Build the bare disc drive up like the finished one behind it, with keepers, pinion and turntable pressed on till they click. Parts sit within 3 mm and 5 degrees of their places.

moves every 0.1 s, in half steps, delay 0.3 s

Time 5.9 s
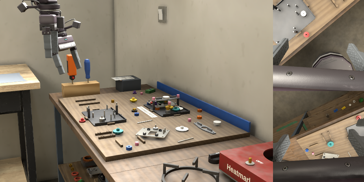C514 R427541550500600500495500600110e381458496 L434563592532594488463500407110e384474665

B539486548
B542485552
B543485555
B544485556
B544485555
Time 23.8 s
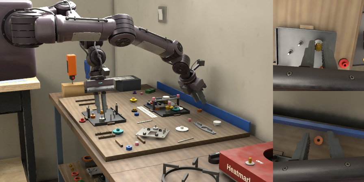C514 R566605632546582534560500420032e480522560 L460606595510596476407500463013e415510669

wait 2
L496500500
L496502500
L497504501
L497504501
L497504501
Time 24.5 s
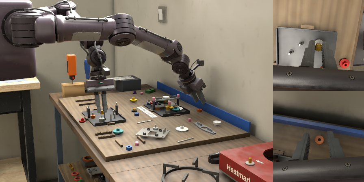C514 R565605632546582534560500420032e480522560 L460606595510596476407500463013e415510669

L496504499
L496504499
L497506501
L497508501
L497510501
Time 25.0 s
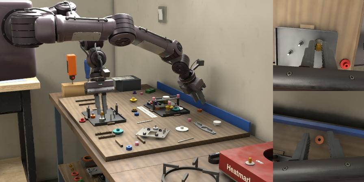C514 R565605632546582534560500420032e480522560 L460608595510596476407500463013e415511669

L497508501
hold
hold
hold
L497508501
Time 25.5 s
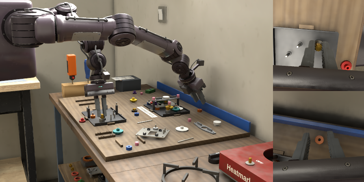C514 R565605632546582534560500420032e480522560 L460610595510596476407500463013e415512668

L497518501
L497522501
L497526503
L497528503
L497526503
hold
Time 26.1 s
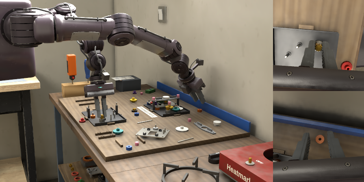C514 R565605632546582534560500420032e480522560 L460611595511596475407501463013e415513669

L497522503
L497510503
L497498501
L497494501
hold
hold
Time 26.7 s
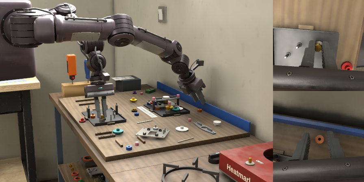C514 R565606632546582534560500420032e480522560 L460611595510596475407500463013e415513669

hold
hold
R494512498 L497498501502500501510
R494528498 L497498501502500501508
R496536499
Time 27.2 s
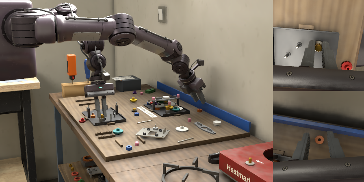C514 R565605632546582534560500420032e480522560 L460610595510596475407500463013e415512669

R496532500500500500468
R494524500 L497496501
R494514498
hold
hold
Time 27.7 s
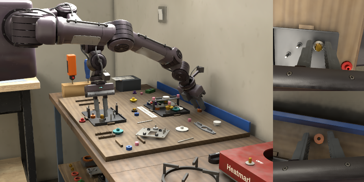C514 R565614632546582534560500420032e479528563 L461610595510597476407500463021e415512668

hold
R494498498 L496498500
hold
hold
hold
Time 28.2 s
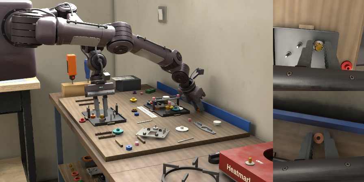C514 R565615632546582534560500420019e478529563 L460610595510597476407500463021e415512668

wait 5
R493476497 L497480501
R487454495 L498460506
R465438491e518456451 L495440519498492499500e481464521
R438432489e520450431 L493428536498482499510
R412440488 L491438563500466500500
R388460486500500500500 L491462591500448500500
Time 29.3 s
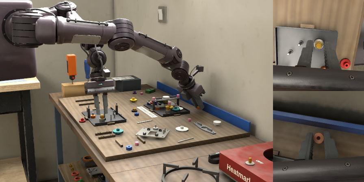C514 R565610632546582534560500420019e480524560 L461606596510597476407500463021e414510669

R378472484 L491482603498438499500
R376474483 L492494600499434497500
R375476481e497476463 L492500595499434497500
R376476479 L491500591500434500500
R375476481 L490498590500434500500
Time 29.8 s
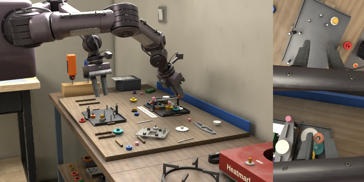C514 R540597628546582535560500420019e483512538 L459593615519596480428500430031e402503684

R375476481 L491498593501434498500
R375478481e497482507 L489500598501436498500
R377478481e497478525 L488500600501438498500
R379494482e500488540 L489498592501448498500
R382516483e502498558 L490498577501462498500
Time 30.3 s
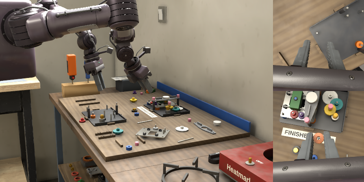C514 R502589622546582535560500420019e482505529 L457593644529596497491500400031e386505697

R407548486e503518565 L493498557500476500500
R438576489e505540555 L495498535502486501500
R468572494e504540536 L498498516
R487550495 L501498503500498500500
R495530496 L499498497
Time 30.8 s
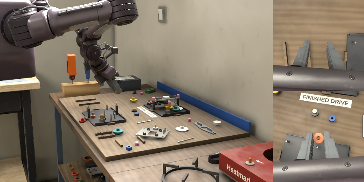C514 R474592618546582534560500420019e482504540 L455593665529596508528499404031e378506701

R497516497
R499506497
R500502500
hold
R498500499
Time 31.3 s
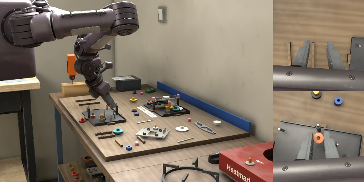C514 R470605618546582534560500420019e483512545 L455593667528596509531500405031e377506701

hold
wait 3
L499498497
R501498498 L500500496
hold
L499498497
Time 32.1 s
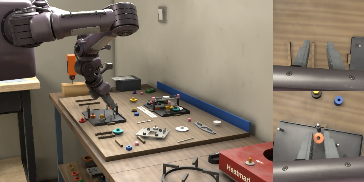C514 R470606618546582534560500420019e483512545 L455593667528596509531500405031e377506701

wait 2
R500500500
R502500501
R504502500
R503502499
R500502500
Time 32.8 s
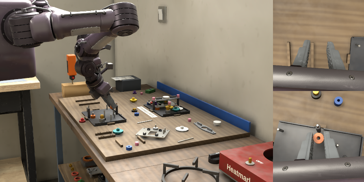C514 R471606618546582534560500420019e483512545 L455593666528596509531500405031e377506701

R500506500
R498510499
R498510499
R498508499
R499508497
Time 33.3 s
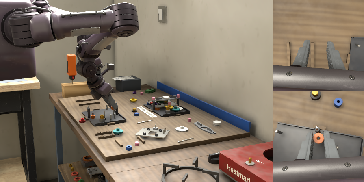C514 R472607618546582534560500420019e483513545 L455593666528596509531500405031e377506701

R499510497
R498510499
R498510499
R498510499
R498508499
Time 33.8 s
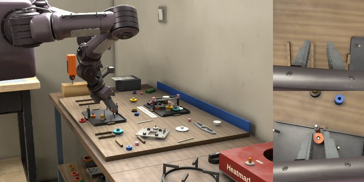C514 R472610618546582534560500420019e483515545 L455593667528596509531500405031e377506701

R499508497
R499508497
hold
hold
R498500499500500500510
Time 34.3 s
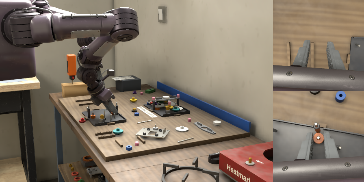C514 R472613618546582534560500420019e483517545 L455593666528596509531500405031e377506701

R498500499500500500507
hold
hold
hold
R499482497
R499462497
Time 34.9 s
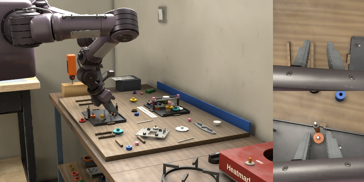C514 R472614618546582534560500420026e483517545 L455593666528596509531500405031e377506701

R506432485497502501500
R516406468495504507500e496440447
R535412442490508515500e492440407
R550438414483512523500e486464384
R560466399481514529500e479486385
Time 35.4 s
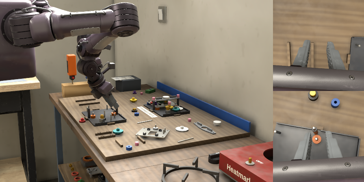C514 R474600615544583532559500419026e483508539 L455593667528596509531500405031e377506701

R561488395480516531500
R556498403483514528500
R545500421488510521500
R532500444493506512500
R519498467496504505500
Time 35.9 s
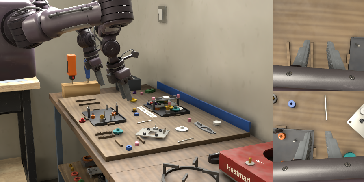C514 R489591589524596513548500412026e477505509 L455593666528596509531500405031e377506701

R508498484497502501500
hold
hold
R498498499500500500500
R498498499
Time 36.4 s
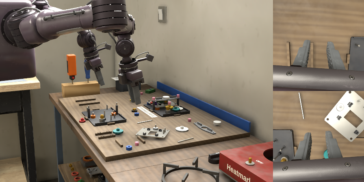C514 R495591580518598509545500411026e475507503 L455593666528596509531500405031e377506701

B500500498
B500500488
B500500472
B500500456
B500500444
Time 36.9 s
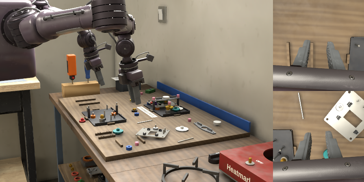C514 R495591578518598509544500410026e474507501 L456593665528596508529500404031e379506701

B500500437
B500500437
B500500441
B500500451
B500500464
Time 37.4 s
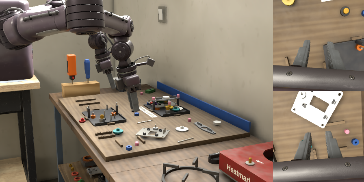C514 R492592550519598505524500403026e455507480 L473593643529596502509500400031e405506695

B500500481
hold
hold
hold
hold
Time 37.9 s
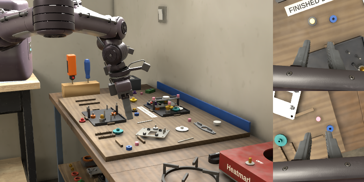C514 R489591536520598503512500401026e444507470 L480593630529596499497500400031e419506689

hold
R499504497501490498500 L509508493500498500500
R498510493501476498500 L523520485501494498500
R499516491501458496500 L540534472500488496500
R500518489502444494500 L552542464500484494500
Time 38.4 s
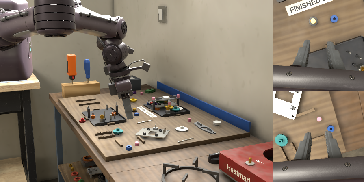C514 R489592536520598503516500401026e443507470 L481593630529596499498500400031e420507689

R500518489502436494500 L549542465500484494500
R497518490504434495500 L541534471500488496500
R497516492504434495500 L527522480501492496500
R496514494505434493500 L514512490
R496514494506432496500e488502491 L505504498
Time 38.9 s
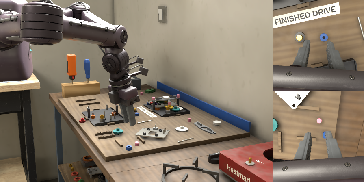C514 R489597533519597516563501422026e436512463 L494604622533594503510500401031e431513677

R496514494505432498500e499498497
R496514494506434496500e505500504
R495518492505438498506
R495516490504446500500
R495512490504458500500
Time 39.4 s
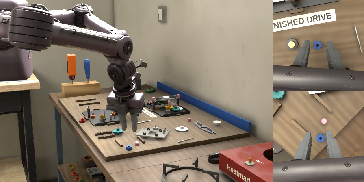C514 R489601531509595529595500470026e432513460 L496606620534594505512500401031e433514674

R494510493503472499500
R495506496502482501500
R498502499500492500500
hold
R497498501
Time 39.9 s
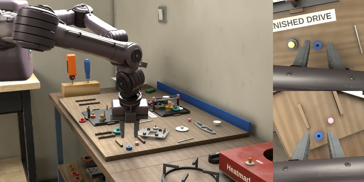C514 R488606528496594534599500511032e435514462 L496606620534594504512500401031e433514674

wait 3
L497500503
R499498504
hold
L497498503
hold
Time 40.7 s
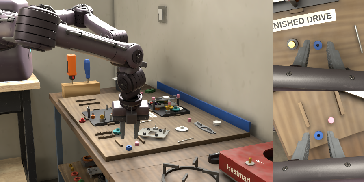C514 R488606528496594534599500512032e435514462 L496606620534594505512500401031e433514674

hold
L497512501498498499500
L497528501
L497536501
L497534501500500500470
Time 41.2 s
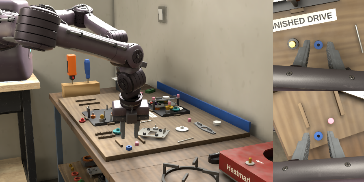C514 R488606529496594534599500512032e435513462 L496606620534594504512500401031e433514674

L497526501
L498514499
L497506501
hold
R497498501
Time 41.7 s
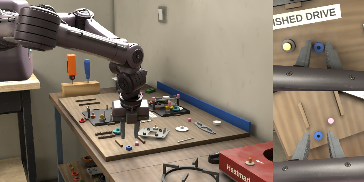C514 R488606529496594534599500512032e435513462 L496615620534594504513500401019e434519673

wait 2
L494482504
L485460507
L455454522e474470535
L421462539e459468553
L397472551e440480569
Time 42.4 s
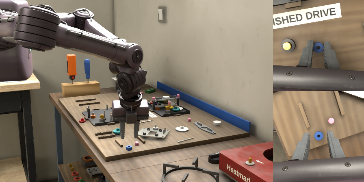C514 R488606529496594534599500512032e435513462 L496612621534594504513500401019e432517675

L389482556
L394490554
L408494546
L437500530
L467506515
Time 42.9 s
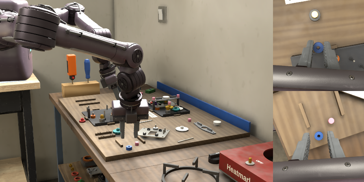C514 R488606529496594534599500512032e435513462 L472604633534594504513499401019e415512693

L485510505
L497508503
L499506502
L497504501
hold
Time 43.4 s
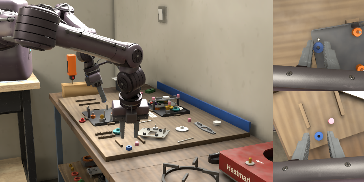C514 R488606529496594534599500512032e435513462 L460605638534594504513500401019e408513699

hold
hold
L502500501
L506500502
L506500500
L506500500
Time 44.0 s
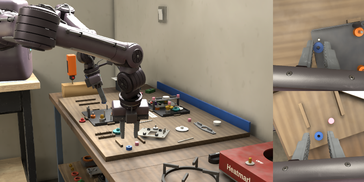C514 R488606529496594534599500512032e435513462 L460606638534594504513500401019e408514698

L506500502
L506500502
L504500501
L502502501
L502504501
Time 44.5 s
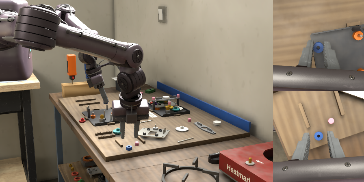C514 R488606529496594534599500512032e435513462 L462606639534594504513500401019e409514698

L499506502
L497508501
L497510501
L497508501
L498508499
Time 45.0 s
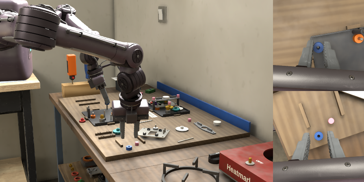C514 R488606529496594534599500512032e435513462 L463608639534594504513500401019e409515698

L498510499
L497510501e506496496
L497508501e508498497
L497508501
L497508501
